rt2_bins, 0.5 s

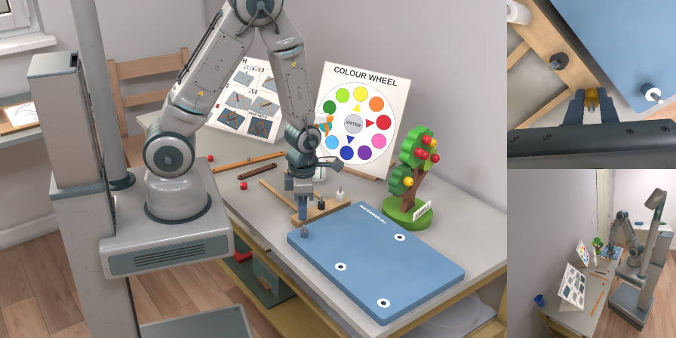R 372 -20 36, 0 0 -100, -26 -97 0, 20. Camera 1 -1087 852, 19 83 -52, 97 -25 -4

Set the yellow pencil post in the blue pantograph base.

0 128 127 139 128 128 128 254
